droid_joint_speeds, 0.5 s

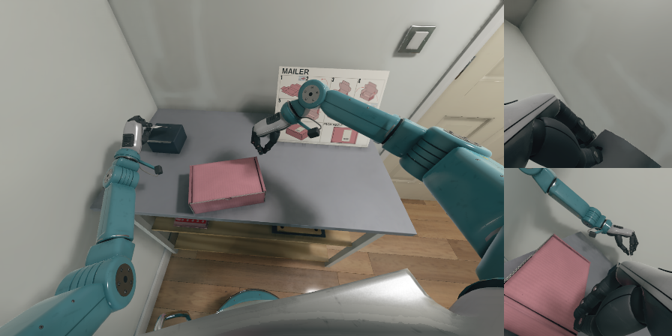R joints 69 38 -64 82 97 -62 -45, 535 -129 151, 2 9 -100, 21 97 10, 0, tips 15 41 124, 21 51 126, 4 49 125. L joints 34 2 8 63 124 -19 -124, 717 248 163, 90 -12 -42, -42 6 -91, 0, tips 15 -40 124, 22 -50 126, 4 -52 125. Torso joints 331. Base. Camera 134 -15 580, 61 -12 -78, -19 -98 0

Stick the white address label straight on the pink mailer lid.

[0.02, -0.01, 0.01, -0.01, 0.02, -0.03, -0.04, 1.00, 0.000, 0.000, 0.000, 0.000, 0.000, 0.000, 0.000, 0.000, 0.000, -0.24, -0.14, -0.60, 0.73, -0.24, 0.98, 0.24, 1.00, 0.000, 0.000, 0.000, 0.000, 0.000, 0.000, 0.000, 0.000, 0.000, 0.000, 0.000, 0.000, 0.000]
